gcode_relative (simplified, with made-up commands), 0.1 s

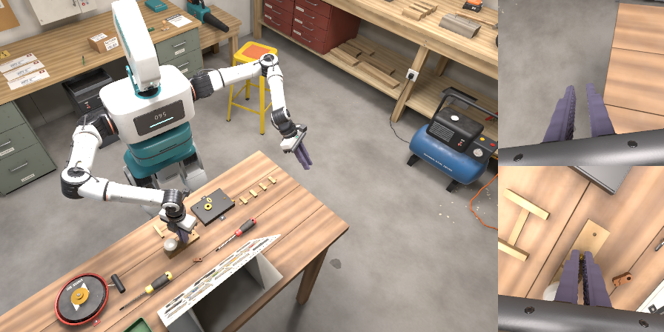R 510 -131 921, 0 1 -100, 88 48 0, 7. L 531 467 981, 52 25 -82, 43 -90 0, 18. Base. Camera 1171 -279 2103, -53 36 -77, 56 83 0

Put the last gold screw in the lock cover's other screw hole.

T1 G91 G1 X-0.8 Y1.1 Z10.0 A0.0 B0.0 C1.5 S0.0
